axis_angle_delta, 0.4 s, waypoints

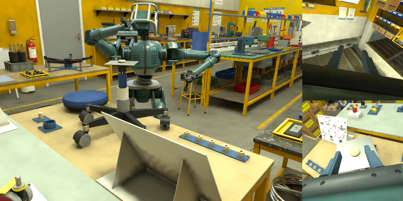R 626 -158 447, 84 -22 -49, -26 -97 -1, 57. L 510 238 262, 94 -23 26, 24 97 0, 45. Base. Camera 1899 -165 556, -95 11 -30, 12 99 1

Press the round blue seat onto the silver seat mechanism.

right position: 0.0 0.0 -0.1
left position: 0.3 6.0 -3.6; rotation: 1.00 -0.02 0.04 0.2
base: 0.0 0.0 0.0
